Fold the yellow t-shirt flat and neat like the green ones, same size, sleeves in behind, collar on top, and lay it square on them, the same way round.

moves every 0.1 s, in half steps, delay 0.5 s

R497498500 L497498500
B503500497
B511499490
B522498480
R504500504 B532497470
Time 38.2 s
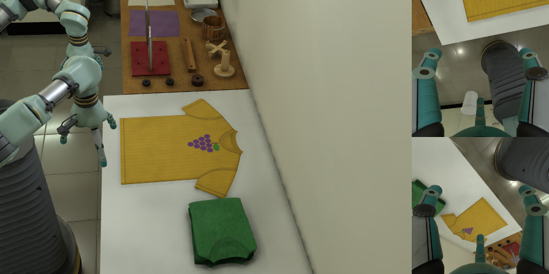C545 R438721465500600500453500588142t500418647i571541647m429541647e403663404 L412740559500600500547500412142t500582647i571459647m429459647e360689607

B541497462
B548496456
B552495452
B554494450
B553494450
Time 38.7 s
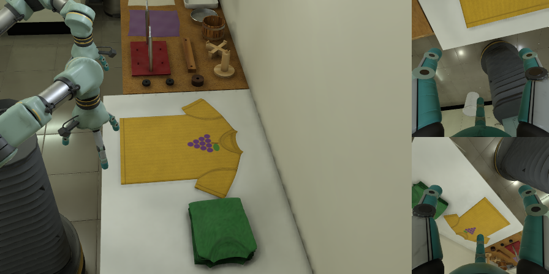C545 R443720462500600500457500590142t500418647i571541647m429541647e406663403 L421740558500600500543500410142t500582647i571459647m429459647e373689607

B550494453
B544495459
B537497466
B527498475
R491494502 B516499485
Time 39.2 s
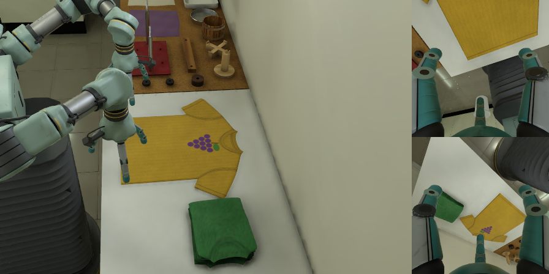C545 R462721452500600500473500596142t500418647i571541647m429541647e414663399 L456740549500600500527500404142t500582647i571459647m429459647e416689606

hold
hold
L494496503
hold
hold
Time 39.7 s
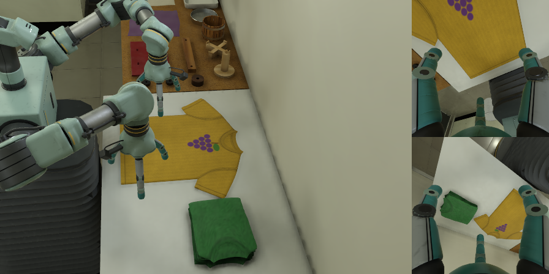C545 R473721442499600500484500599142t500418647i571541647m429541647e418663395 L478741540499600500516500401142t500582647i571459647m429459647e444689601

hold
hold
hold
hold
B500507500
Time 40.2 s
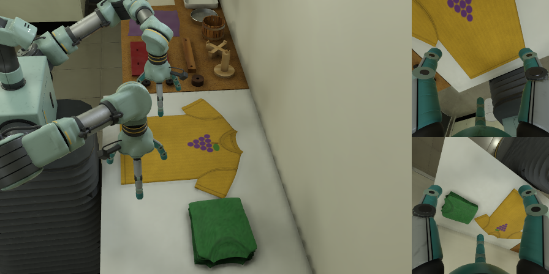C545 R472721442500600500484500599142t500418647i571541647m429541647e419663395 L477740540500600500516500401142t500582647i571459647m429459647e444689601

B500521499
L498500507 B500537498
B500547498
B500548499
B500539499
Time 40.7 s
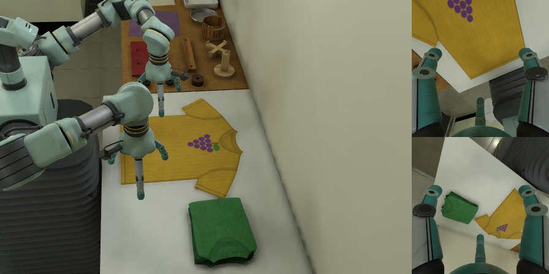C545 R472721442500600500484500599142t500418647i571541647m429541647e419663396 L477740540500600500516500401142t500582647i571459647m429459647e444689602

B500523499
hold
hold
R500502489
hold
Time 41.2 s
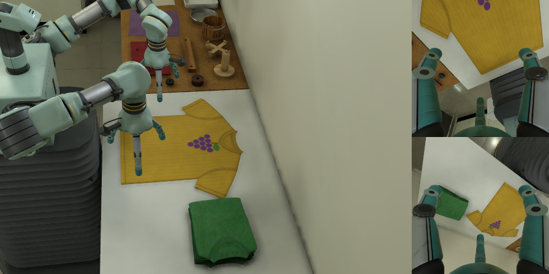C545 R468720466500600499484501599142t500418647i571541647m429541647e415662417 L474741563500600499516499401142t500582647i571459647m429459647e441689623

hold
hold
hold
hold
hold
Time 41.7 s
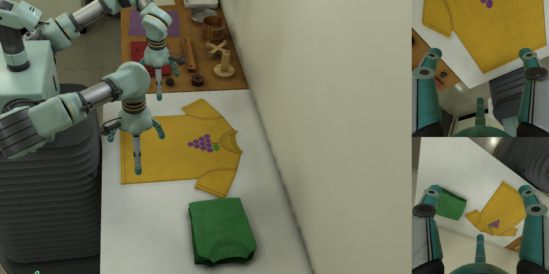C545 R468721463500600501484499599142t500418647i571541647m429541647e414663418 L474740561500600501516501401142t500582647i571459647m429459647e441689624

hold
hold
Rt500501500i499500500m501500500 L498498504t500499500i499501500m501501500
R495498507500498500500t500509500i492496500m508496500 L504504510500496500500t500491500i492505500m508505500
R495500510500496500500t500512500i490494500m510494500 L511510515500492500500t500488500i490506500m510506500
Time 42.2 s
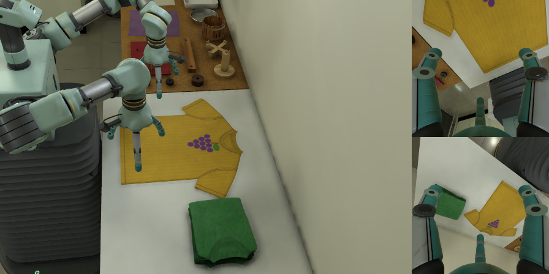C545 R468721464500600500484500599142t500418647i571541647m429541647e415663418 L474740562500600500516500401142t500582647i571459647m429459647e441689624

R495504513500494500500t500511500i491494500m509494500 L519516521500488500500t500489500i490505500m510505500
R495504515500494500500t500508499i491495499m509495499 L523518525500486500500t500492500i491505500m509505500
R494504517500492500500t500506500i491495500m509495500 L524520529500486500500t500494500i490505500m510505500
R492502518500492500500t500505500i491495500m509495500 L526522531500484500500t500495500i490506500m510506500
R491504519500490500500t500506500i490494500m510494500 L528524531499484499500t500495500i491506500m509506500
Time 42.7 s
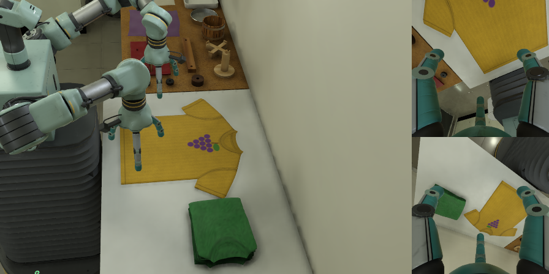C545 R468721465500600500483500599131t500426647i563537647m437537647e415663418 L475741563500600500518500402131t500574647i564463647m436463647e441690624

R492506521500490500500t500507500i490494500m510494500 L531526534499482499500t500493500i490506500m510506500
R492506521500490500500t500508500i490494500m510494500 L534526537500480497500t500492500i490506500m510506500
R492506521500490500500t500508500i490494500m510494500 L535528538501480499500t500492500i490506500m510506500
R493506522500490500500t500508500i490494500m510494500 L535528538500480500500t500492500i490506500m510506500
R492506524500490500500t500508500i490494500m510494500 L535530538500480500500t500492500i489506500m511506500
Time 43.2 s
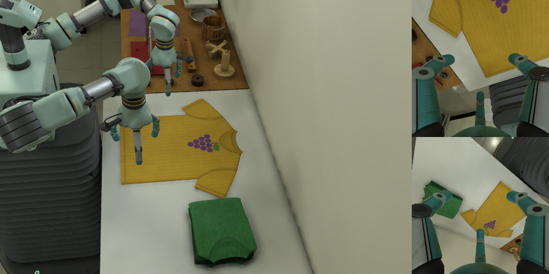C545 R467722468499600500477500597103t500437647i550529647m450529647e416662419 L481746569499600500529500404102t500563647i549471647m451471647e441694627

R492506524500490500500t500509500i489494500m511494500 L537530540500478500500t500492500i489506500m511506500
R490506525500488500500t500512500i494497500m506497500 L539532540501478499500t500489500i495503500m505503500
R492506524501488499500t500512500i495497500m505497500 L539532540501478499500t500488500i495503500m505503500
R491506522501488499500t500512500i497498500m503498500 L538532538499478499500t500488500
R491506522501490499500t500503499i494496498m506496498 L537530540499478499500t500496499i494503498m506503498
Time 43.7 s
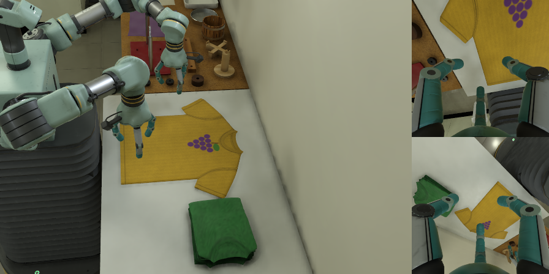C545 R466724473499600500470500595071t500450647i535520647m465520647e418662421 L489753577499600500544500410071t500550647i535480647m465480647e442698629

R491508522500490500500t500514496i480488492m520488492 L537530540499478499500t500486495i481511492m519511492
R492508524500490500500t500503499i497499499m503499499 L537530540501478499500t500497499i497502499m503502499
R493506522500488500500t500511497i490494496m510494496 L537528537501480499500t500489497i490506496m510506496
R492506521500490500500t500497502i510506504m490506504 L535528535501480499500t500502503i510494504m490494504
R492506518500490500500e519504509 L533526532500482500500t500502502
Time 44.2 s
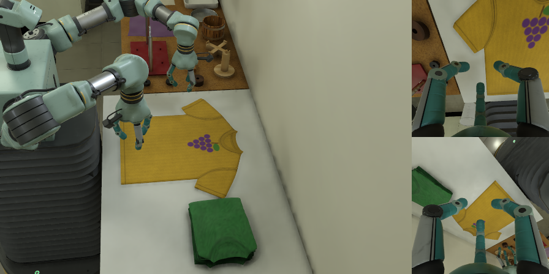C545 R464726478500600500461500592047t500466647i526515647m474515647e420661423 L499761586500600499559500419047t500535647i526485647m474485647e443704630

R492506518500490500500e522508507 L530524532500482500500
R494504520500490500500e524510505 L528524531500484500500
R494504517500492500500e524512505 L527520529500484497500
R492504515500494500500e522512504 L524520526501486499500
R494502514500494500500 L520516522501486499500
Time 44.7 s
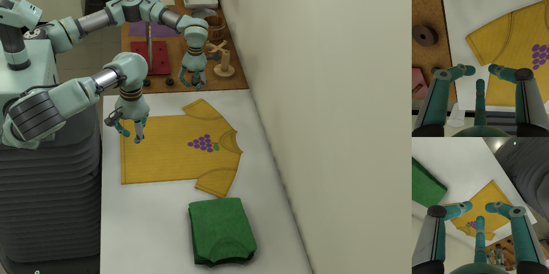C545 R463729483499600500454500589036t500472646i522512646m478512646e422661426 L507768595500600500571500430037t500528646i522487646m478487646e445709629

R494502511500494500500 L518514519500490500500
L509508513499492499500
hold
R499498501
hold
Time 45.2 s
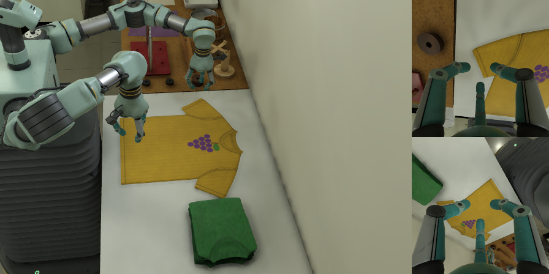C545 R462730487499600500448500586043t500470646i525515647m475515647e426663426 L514773601500600500579500439044t500530647i526485647m474485647e448713626

L497498500
hold
hold
R496496501
L494496500
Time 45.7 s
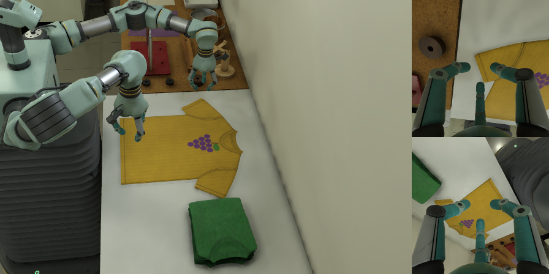C545 R462730487499600500447500585043t500470646i525515647m475515647e427663427 L515775603500600500581499441044t500530647i526485647m474485647e448714625

hold
hold
L497496500
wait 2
R497496500
R497496497
R499494493500502497500
R501492486500504497500
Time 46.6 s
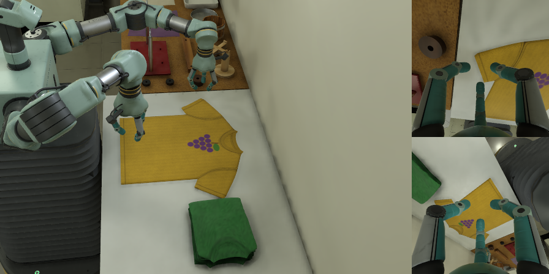C545 R462730488499600500447500585043t500470646i525515647m475515647e427662427 L515775603500600500581500441044t500530647i526485647m474485647e448714626

R499490479502508496500
R500488470502510496500
R500486465502512496500e475500482
R502482458500512494500e468498480
R501482453500514494500e464498479
R498482448502516493500e460504471
R497482443503518494500e456508467
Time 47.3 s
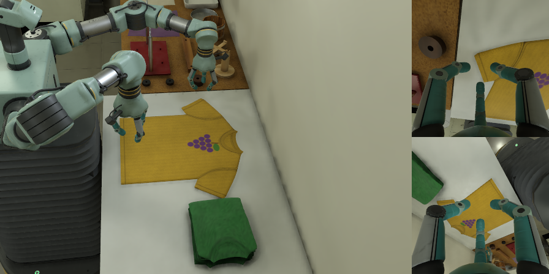C545 R462729485501600500450500586043t500470646i525515647m475515647e424663424 L515775603500600500581499441044t500530647i526485647m474485647e448714626

R494482437505518493500e453512464
R493484433506518495500e451518461
R490486430507520493500e449522460
R487490430509520495500e448528458
R485492430510520496500e448534458
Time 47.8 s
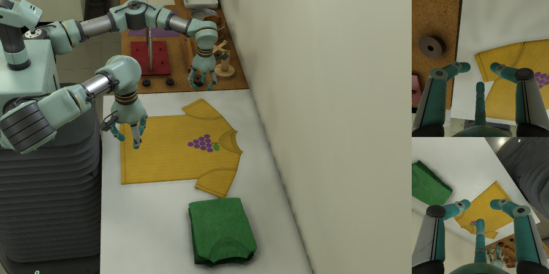C545 R463726474506600502459501591043t500470646i525515647m475515647e415664417 L515775603500600499581499441044t500530647i526485647m474485647e448714626

R482498430511520498500e449540457
R480504431513518496500e451546458
R479510435514518498500e455552457
R477516442516516499500e459560459
R480522448517514501500e466564460
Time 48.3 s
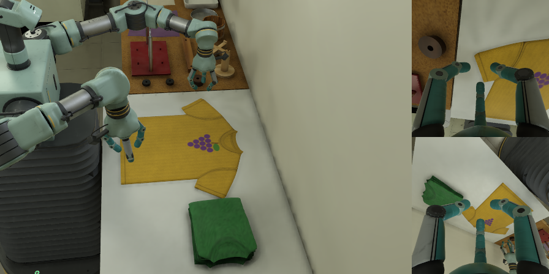C545 R462723459511599507474496596043t500470646i525515647m475515647e402670407 L515774602500600500581500441044t500530647i526485647m474485647e448714626

R482528457517510501500
R486532464518508502500
R487536474518504502500
R492540483518502502500e498580472
R495542491518498502500e510584475
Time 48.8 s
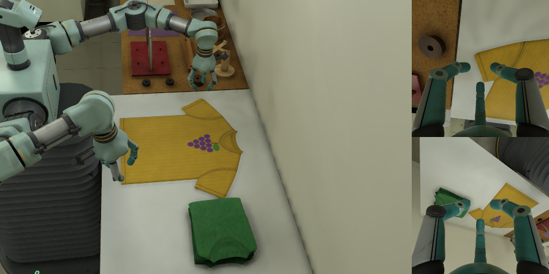C545 R458726444514598517487485598043t500470646i525515647m475515647e390684396 L515774602500600500581500441044t500530647i526485647m474485647e448714625

R500542503520494504500e524586478
R504540513517492504500e532578484
R509538522515488505500e544572489
R511534530513486505500e554570494
R514530536510484505500e561562498
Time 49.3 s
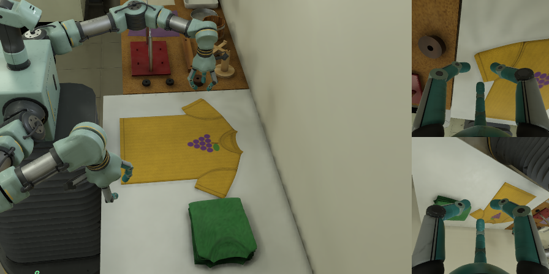C545 R456734438514594531492470595043t500470646i525515647m475515647e387702389 L515775602500600500581500441044t500530647i526485647m474485647e448714625

R517526542507482502500e568552503
R518520546504478502500
R518514549501478501500
R519508550499478501500e576522517 Le502502493
R519504550496478501500e574508521 Le505502493
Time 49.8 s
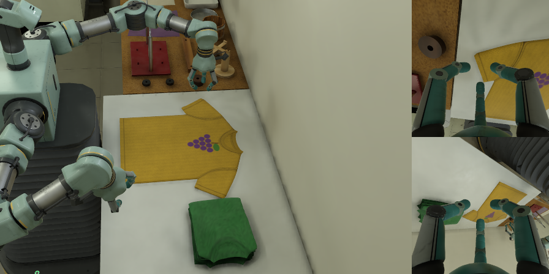C545 R458743441508589544486457589043t500470646i525515647m475515647e395717386 L515774602500600500581500441044t500530647i526485647m474485647e448714626

R519496548493478498500e571498524
R518494546490478498500e571490527
R517490545487480498500e567482528
R515488540486480497500e562470529
R514486536483482496500e558464531
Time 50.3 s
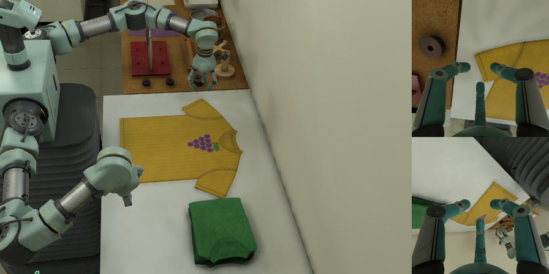C545 R462747452498588547472455585043t500470646i525515647m475515647e411724389 L515774602500600500581500441044t500530647i526485647m474485647e448714626

R513482532483484496500e553462530
R512480527482486495500e547458530
R510478523480488494500e537450528
R511478517480490494500e531448528
R508478514480492494500e529452528
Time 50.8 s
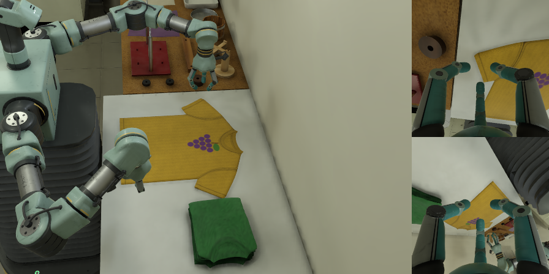C545 R466746461492592538458462582043t500470646i525515647m475515647e425719395 L515775602500600500581500441044t500530647i526485647m474485647e448714626

R507478510480494494500e523450528
R507478507480496494500e519452526
R504476504482496495500e515454525
R503476503485498495500e512460522
R501478501485498495500e509464519
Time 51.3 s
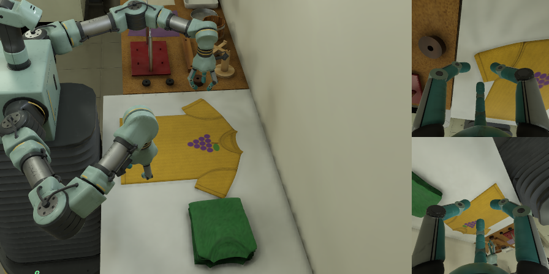C545 R469743466493597523448476582043t500470646i525515647m475515647e433709401 L515775602500600500581500441044t500530647i526485647m474485647e448714626

R503482500486500494500e506464519
R503484500487498495500e505468517
R501484499490500495500e502472514
R500486500493500498500
R497490500494500497500
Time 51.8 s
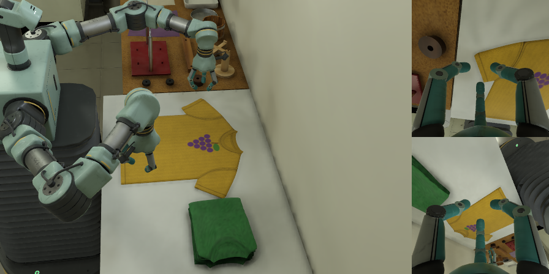C545 R471738466497599509445490583043t500470646i525515647m475515647e435699406 L515774602500600500581500441044t500530647i526485647m474485647e448714626

R499494501
hold
R499496501
hold
hold
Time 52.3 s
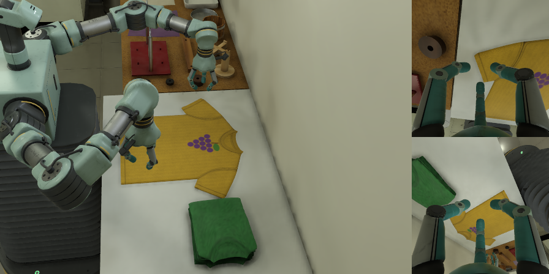C545 R472735466499600501444499583043t500470646i525515647m475515647e435693408 L515774602500600500581500441044t500530647i526485647m474485647e448714626

hold
R492504518500494500500
R487512536500486500500
R482520554499480501500
R479522563499476501500
R477524570500474500500
R474526575501472499500
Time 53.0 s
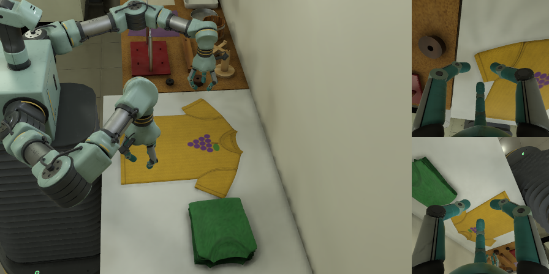C545 R472735466500600500443500582043t500470646i525515647m475515647e435693408 L515774602500600500581500441044t500530647i526485647m474485647e448714626

R473530580501470499500e548496549
R471532584500468500500
R471534589500466500500
R471536592501464501500
R469536596501462501500
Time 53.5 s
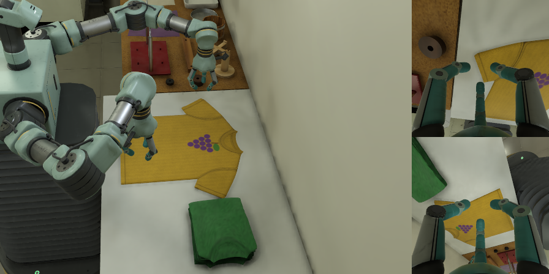C545 R468741480500600500429500571043t500470646i525515647m475515647e443693415 L515775602500600500581500441044t500530647i526485647m474485647e448714626

R469538596501462501500
R468538601501462499500
R468540601501462499500
R466538602501460499500
R468538601501460501500
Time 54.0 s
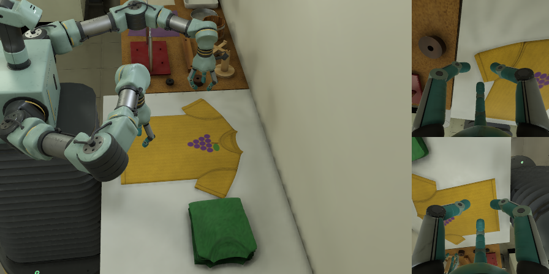C545 R462749500500600499413500549043t500470646i525515647m475515647e456692431 L515775603500600500581500441044t500530647i526485647m474485647e448714626

R469538599501462501500
R469538599501462501500
R469538596501462499500
R469538594501464499500
R471536589501464499500
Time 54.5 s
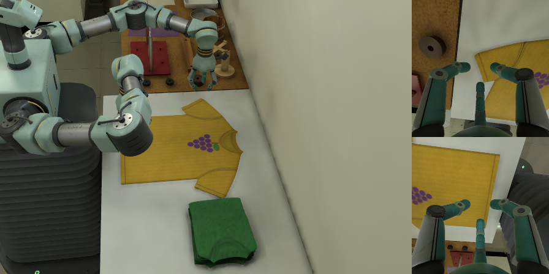C545 R455758523500600499402500520043t500470646i525515647m475515647e467695454 L515775603500600500581500441044t500530647i526485647m474485647e448714626

R472534585500466500500
R474530581501468499500
R476530577501470499500
R474528570503472500500
R478526564501474501500
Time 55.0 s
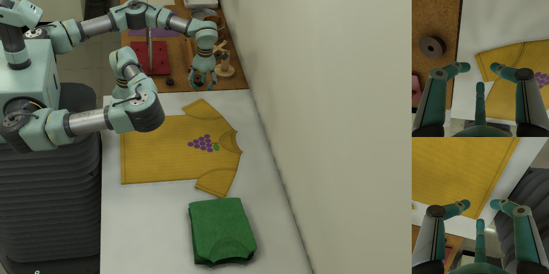C545 R448767545500600499400500491043t500470646i525515647m475515647e472699480 L515775603500600499581499441044t500530647i526485647m474485647e448714626

R481522556500478500500
R484518547500480500500
R489510529501488499500
R494502514
hold
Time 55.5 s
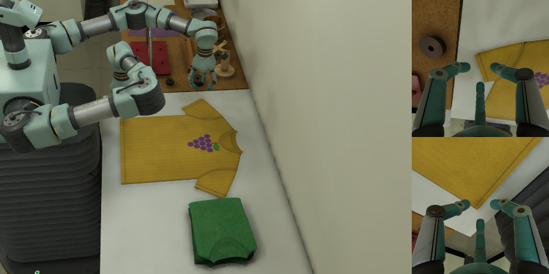C545 R443775562500600500405500468043t500470646i525515647m475515647e470703499 L515775603500600499581499441044t500530647i526485647m474485647e448714626

hold
hold
hold
hold
R499498496
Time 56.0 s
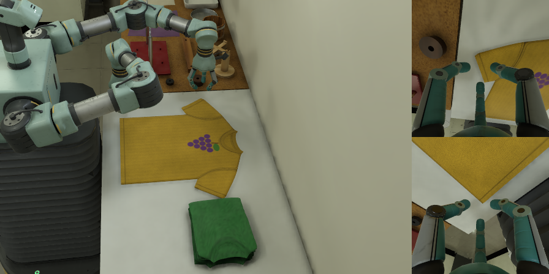C545 R441777569500600500408500460043t500470646i525515647m475515647e468705506 L515775603500600499581499441044t500530647i526485647m474485647e448714626

hold
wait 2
R499514496 L496516496
R500532494 L496536496
R499542493 L496550493
R500542492 L496548493
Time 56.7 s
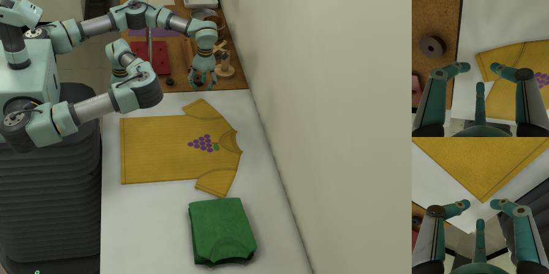C545 R441777569500600500408500460043t500470646i525515647m475515647e468705506 L515775603500600499581499441044t500530647i526485647m474485647e448714626

R499536493 L493542490
R500534492 L493538490
R500530492 L493532490
R502526493 L495528491
R500522494 L496524493
R499518496 L496520496
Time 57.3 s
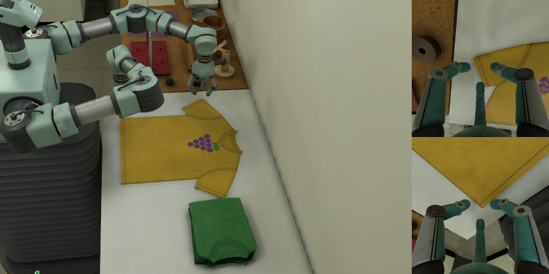C545 R441785568500600500408500460043t500470646i525515647m475515647e470711506 L515783602500600499581500441044t500530647i526485647m474485647e448720626

R499514496 L497516497
R497510497 L497512497
R499506499 L497508497
R499504499 L497504497
hold
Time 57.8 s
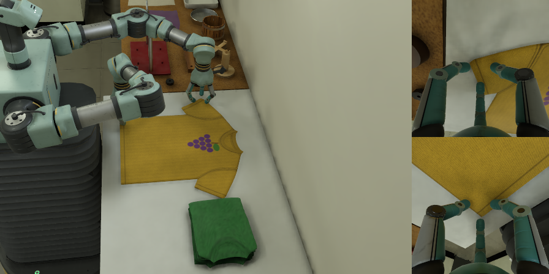C545 R442792567500600500408500460043t500470646i525515647m475515647e470715506 L514791600500600499581500441044t500530647i526485647m474485647e448724626

hold
R499502499t500504500i497498500m503498500 Lt500496500i496502500m503502500
R499500499t500505500i496498500m504498500 L497500500t500495500i495503500m504503500
Rm504498500 Lt500495500
Rt500505500i496498500m504498500 Lt500495500i495503500m503503500
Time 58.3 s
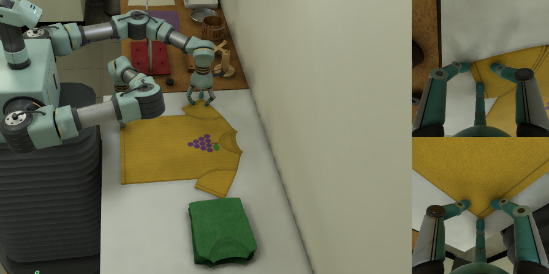C545 R442793567500600500408500460043t500470646i525515646m475515647e471716506 L514793600500600499581499441043t500530647i526485647m475485646e448725626

Rt500505500i496498500m504498500 Lt500495500i495503500m503502500
Rt500505500i496498500m504497500 Lt500495500i495503500m503502500
Rt500505500i496498500m504497500 Lt500495500i495503500m503502501
Rt500505500i496498500m504497500 Lt500495500i495503500m503502501
Rt500505500i496498500m504498500 Lt500495500i495503500m504502500
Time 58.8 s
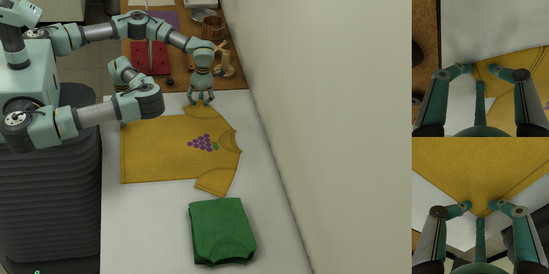C545 R442793567500600500408500460034t500475647i522513646m479512646e470716506 L514793600500600499581499441033t500524646i521488647m478488646e448725626

Rt500505500i496498500m504498500 L499500499t500495500i495503500m505502500
Rt500505500i496498500m504498500 Lt500495500i495503500m505502500
Rt500505500i496498500m504498500 Lt500495500i495503499m504502500
Rt500506500i496497500m504498500 Lt500495500i494503499m504503500
Rt500506500i496497500m504497500 L497500500t500495500i494503499m505503500
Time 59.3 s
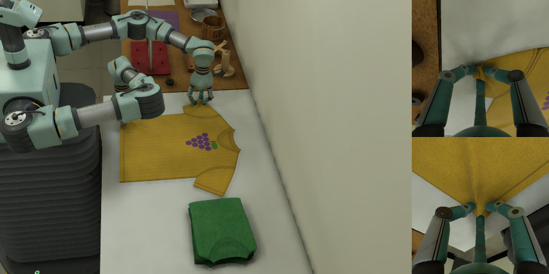C545 R442793567500600500408500460021t500482647i516510646m484509647e470716506 L514793600500600499581499441019t500516647i514492647m482490647e448725626

Rt500506499i496497500m505497500 Lt500495500
Rt500501499i495497500m505497500 Lt500494500i494504499m506503500
Ri495497500m506496499 Lt500492496i490507494m509505495
Ri494497499m502498499 Lt500478486i473517479m526515481
Rt500502499i497499498m503498498 Lt500467475i461524460m538522464
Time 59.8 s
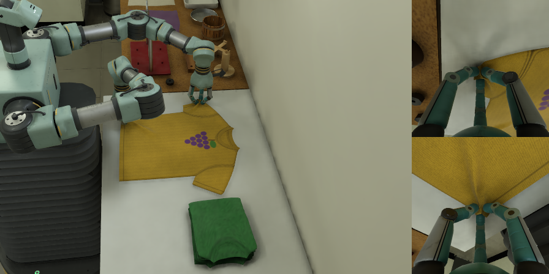C545 R442793567500600500408500460009t500489647i512507647m489506647e470716506 L514793600500600499581499441008t500510647i508494648m487492647e448725626

Rt500515492i481490487m519489487 Lt500464471i458526454m540523459
Rt500527483i468483472m533482471
Rt500534474i460478458m540477457
Ri461478459 Lm539522460
Rm539478458
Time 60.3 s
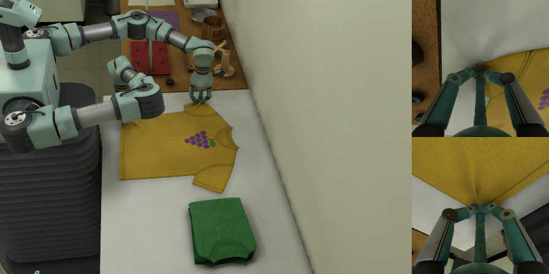C545 R442793567500600500408500460005t500488647i509504648m491505648e470716506 L514793600500600499581499441003t500508647i507495648m490494646e448725626

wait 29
R501488486 L499488487
R502474476 L500474476
R506462468 L500460467
R504456466 L501454466
R503454468 L500452467
R503452470 L500450467
R504448472 L500448470
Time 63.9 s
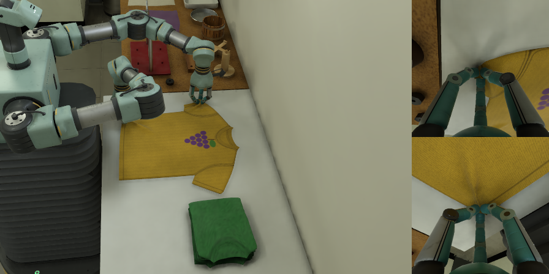C545 R442792565500600500408500460002t500491646i508504646m493504647e471715504 L514792599500600499581499441002t500507647i506495648m491496646e449724625

R504446472 L500444470
R503442470 L500442470
R503440470500498500500 L498438472
R501438469499496501500 L494436476500498500500
R500436467500494500500 L490434480500494500500
